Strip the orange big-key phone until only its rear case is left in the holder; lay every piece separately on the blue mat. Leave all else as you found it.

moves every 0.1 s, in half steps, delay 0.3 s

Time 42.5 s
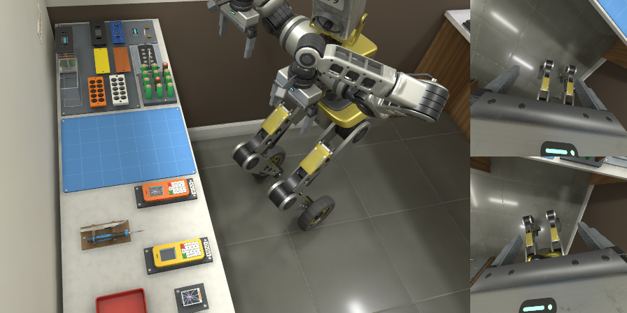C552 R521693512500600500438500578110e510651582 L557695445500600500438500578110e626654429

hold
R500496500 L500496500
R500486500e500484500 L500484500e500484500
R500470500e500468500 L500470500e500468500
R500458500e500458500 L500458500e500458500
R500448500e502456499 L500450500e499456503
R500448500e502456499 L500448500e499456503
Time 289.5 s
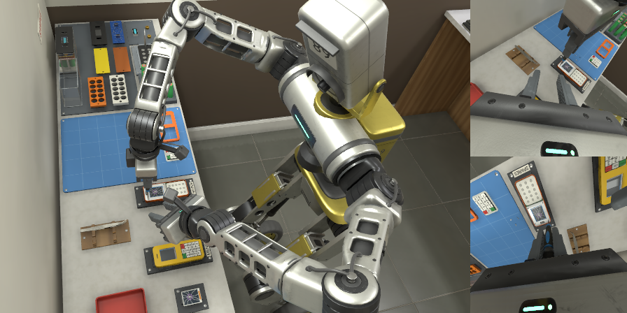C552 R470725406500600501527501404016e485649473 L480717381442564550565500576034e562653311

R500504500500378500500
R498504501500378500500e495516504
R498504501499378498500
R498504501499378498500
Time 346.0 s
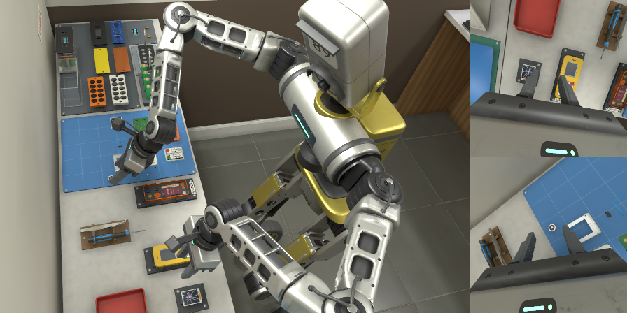C552 R447741422446584492508515599054e482663490 L497729353467594491472500596040e564666307

R551498489470534456500
R554496490471534453500
R551494489471534453500
R551494489472534455500
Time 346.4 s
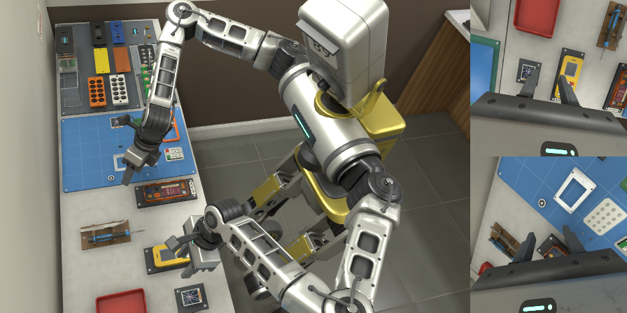C552 R458741420472594482540528587054e483665496 L497729353467594491472500596040e564666307

R551494489470534456500e513518538
R551492487470534456500
R549492488470534456500
R549492488472534455500
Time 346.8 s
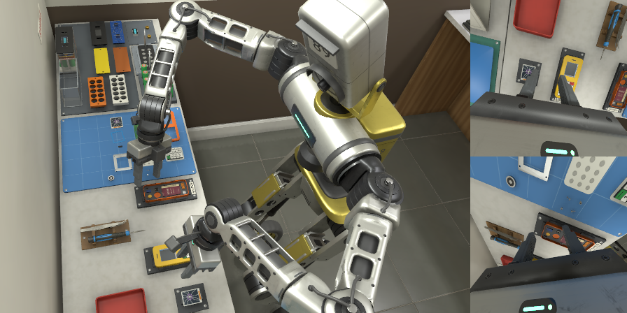C552 R471740417500593462573526563054e485671506 L497729353467594491472500596040e564667307

R545490489473532457500
R539494489474530461500
R527514492481522473500
R516528496490512485500
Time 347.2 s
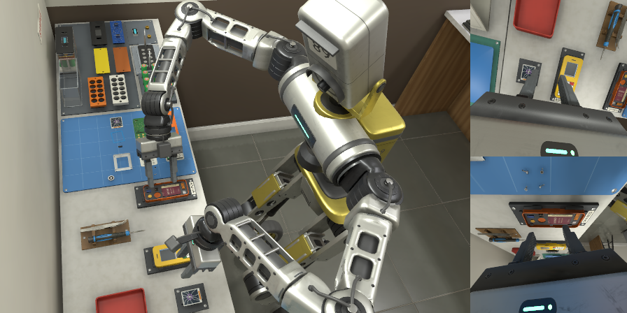C552 R481738414516579441592510538054e489677514 L497729353467594490472500596040e564667307

R508524499
hold
hold
hold
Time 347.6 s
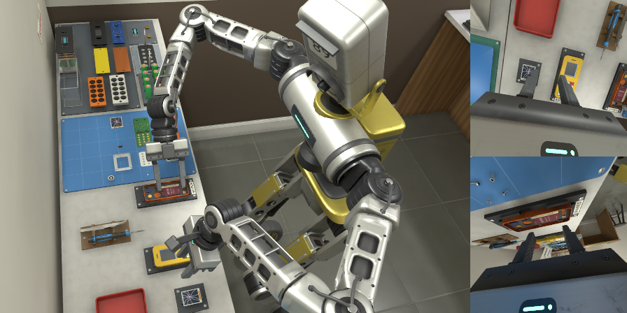C552 R485741413519571432596499527054e491681517 L497729353467594490472500596040e564667307

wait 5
R501512497
R501524497
R500524500
R500516500
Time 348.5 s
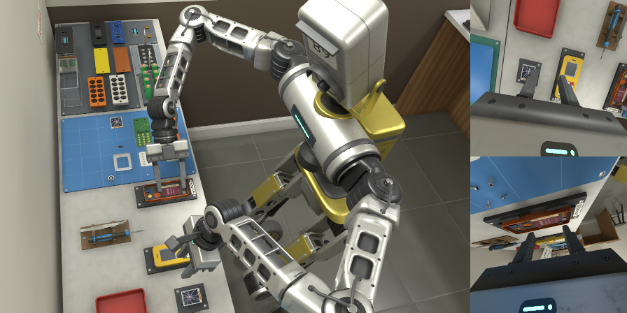C552 R485742413519571432596500527054e491682517 L497729353467594490472500596040e564667307

R500508500498500501500
hold
hold
hold
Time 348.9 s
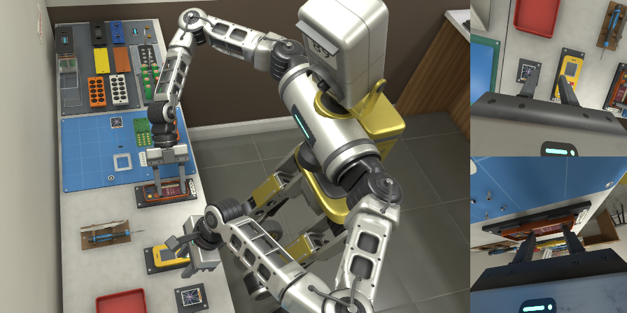C552 R485746412519570432596500527054e491684516 L497729353467594490472500596040e564667307

R501504502502500499493
hold
hold
hold
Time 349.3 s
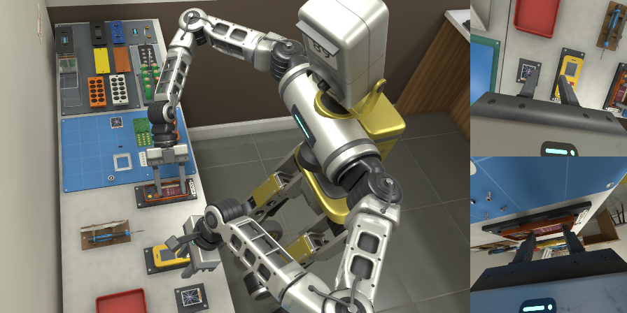C552 R485746412519570431596500527052e491684516 L497729353467594490472500596040e564667307

R501504502502500499497
hold
R501502502
R501496502
R500488500500500500500
R500476500
R500478500
R500488500
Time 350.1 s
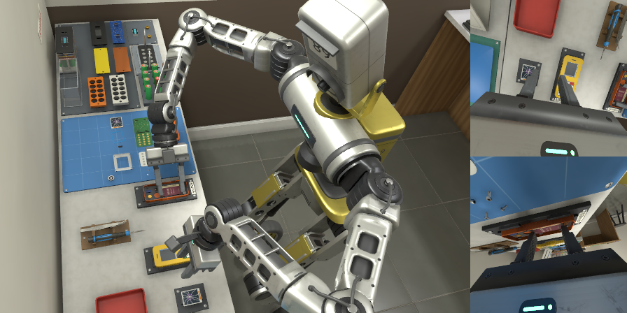C552 R485745413520571432596500527049e491683517 L497729353467594490472500596040e564667307

hold
hold
hold
R481490507
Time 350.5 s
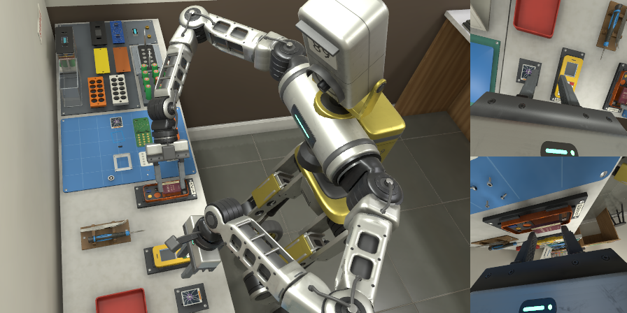C552 R485742413519570432596500527049e491682517 L497729353467594490472500596040e564667307

R460480513
R431486522
R411500530e499504496
R398506535e492506486
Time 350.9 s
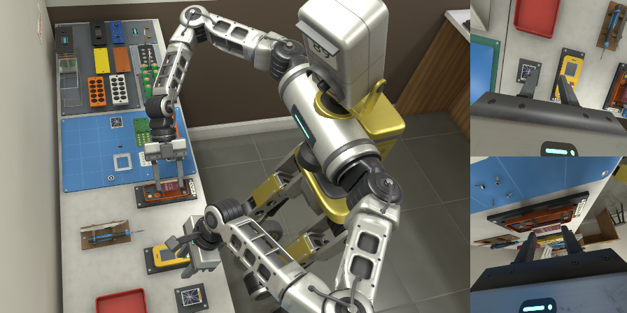C552 R482740414519570432596500527049e492682518 L497729353467594490472500596040e564667307

R395504534
R395506534
R393506535
R396506536
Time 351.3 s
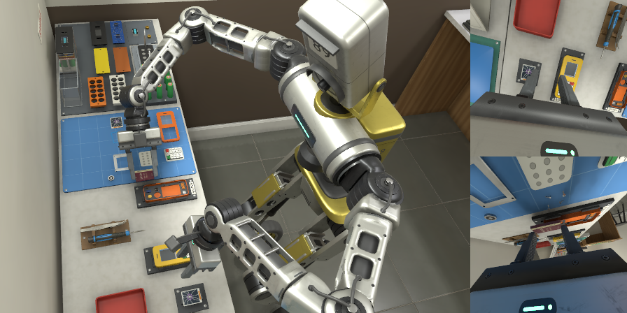C552 R460740421520570432596500528049e491683516 L497729353467594490472500596040e564666307

R400506535
R416514528
R437522520
R466530511
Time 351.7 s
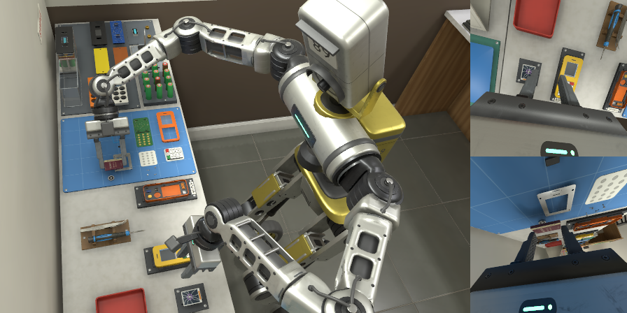C552 R441741428520570432596500528049e487686509 L497729353467594490472500596040e564666307

R489530504
R498520501
R498506501501502502507
hold
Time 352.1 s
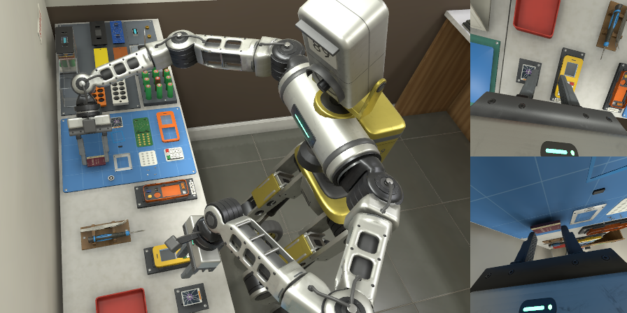C552 R430746432520570432596500528049e484690497 L497729353467594490472500596040e564666307

R498500501500500500500
hold
R500500500
hold
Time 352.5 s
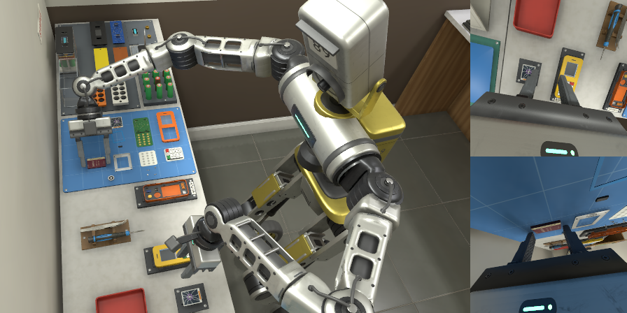C552 R430747432519570432596500527056e484691497 L497729353467594490472500596040e564666307

hold
R507476497505494507500
R515456494508488516460
R529466491513476529460
R540490487518466542471
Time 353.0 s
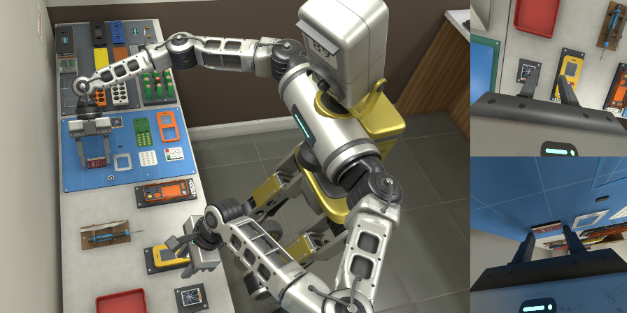C552 R430747432519570432596500527056e484691497 L497729353467594490472500596040e564666307

R543500483521460548500e504460526
R543500483523458549500e503462518
R545498483523458549500e503466514
R545498483523458549500
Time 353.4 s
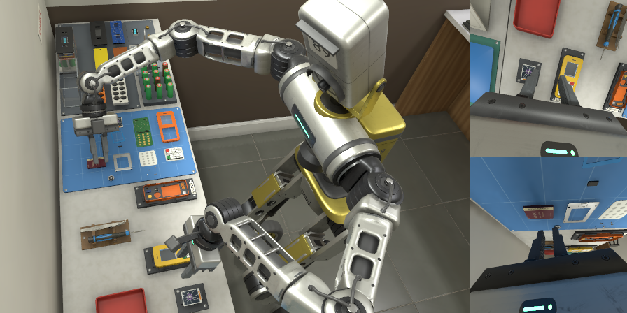C552 R436741430514580442588516544010e485684504 L497729353467594490472500596040e564666307

R542496482521458550500
R542498482521458550500
R542496482523460549500
R541494480523460549500
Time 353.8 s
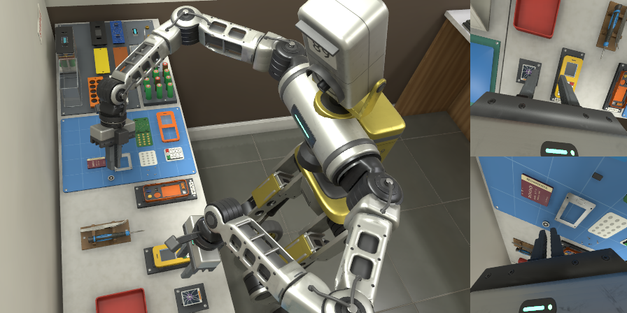C552 R445741426497591459561534572009e486676507 L497729353467594490472500596040e564666307

R539492479521458550500
R539494479521458550500
R541492478523460549500
R540490476523460549500
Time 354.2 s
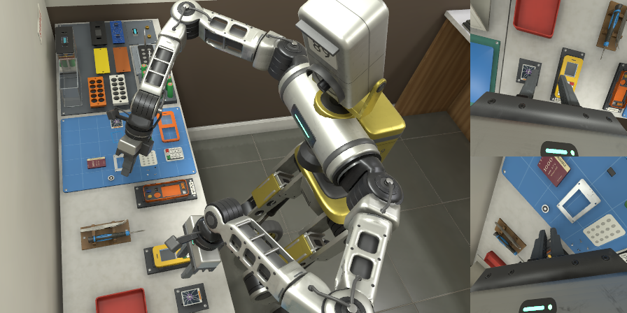C552 R454740422474592471522535591009e485670505 L497729353467594490472500596040e564667307

R538490477521460550500
R534496478519464544500
R526514484514474531500e492506456
R515528490509484518500e494514464
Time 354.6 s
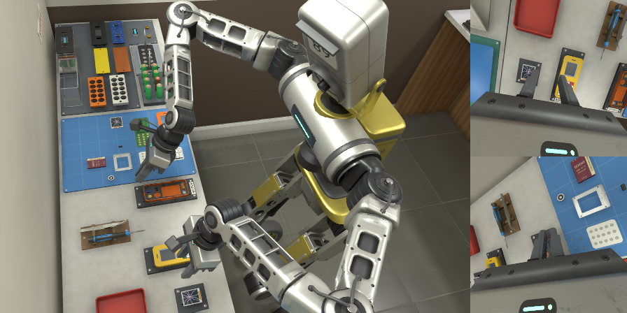C552 R464738416447581474478516596009e482668496 L497729353467594490472500596040e564667307

R507524495504494509500
hold
hold
hold
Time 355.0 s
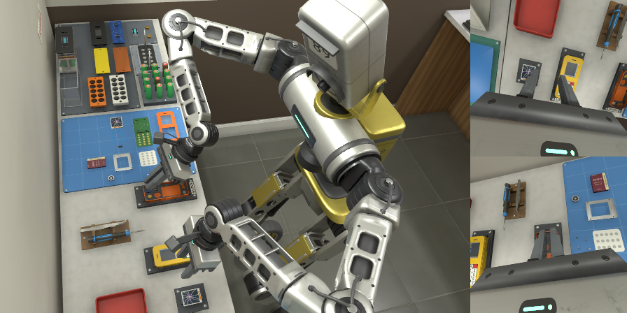C552 R469741413436571471460500591009e481670489 L497729353467594490472500596040e564666307

hold
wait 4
R498512501
R496522501502498499500
R498522501
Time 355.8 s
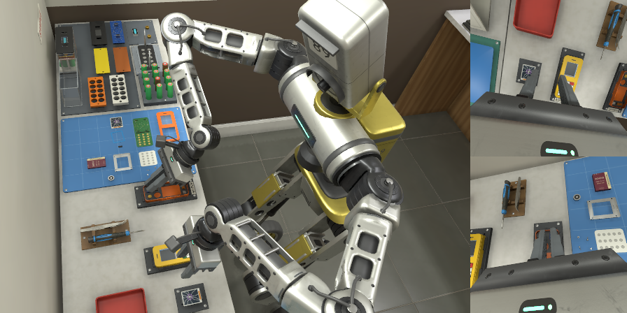C552 R469742413435571471460500592009e481670489 L497729353467594490472500596040e564667307

R500516500500500500500
R500508500
hold
hold
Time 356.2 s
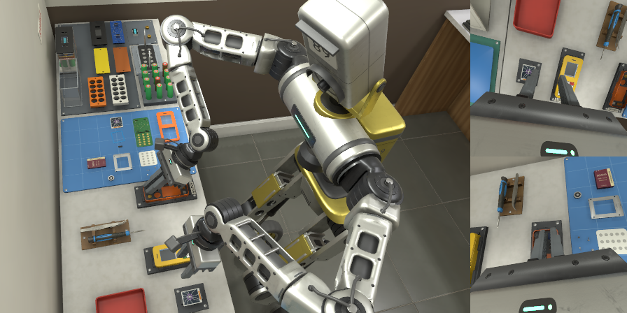C552 R468745413436571471459500591009e481672488 L497729353467594490472500596040e564667307

R500506500499500498503
R500506500499500498503
R501506502501500497495
hold
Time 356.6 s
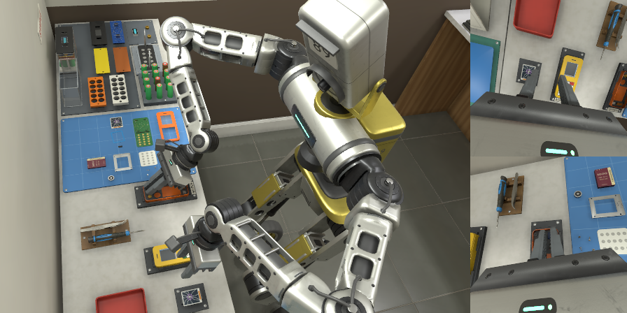C552 R468745413435570471459500591009e481673488 L498729353467594490472500596040e564667307

hold
hold
hold
hold
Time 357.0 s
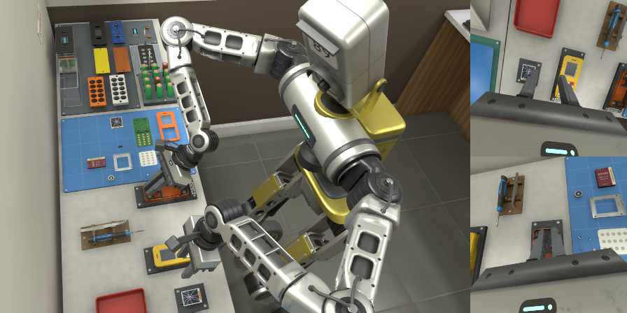C552 R468745413435571471459500591012e481673488 L498729353467594490472500596040e564667307

R500506500500500500497
hold
R500502500
R500496500501500497507
